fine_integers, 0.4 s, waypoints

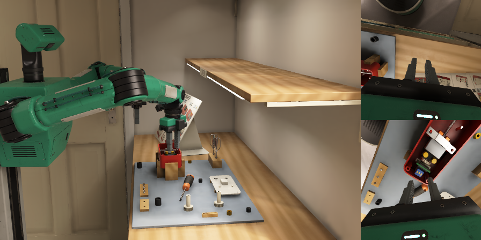R 574 22 143, -1 1 -100, 65 76 1, 32. L 401 341 178, -1 0 -100, -9 100 0, 20. Base. Camera 595 -1499 577, 0 98 -21, 100 -1 -1
57357,2175,14262,-10757,-29383,-163,3190,40052,34136,17823,1338,-31297,41,2017,0,0,0

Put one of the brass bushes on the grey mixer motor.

64638,-11386,14322,-10638,-29489,-128,3190,40068,34083,17829,1338,-31296,37,2017,-1,4,1
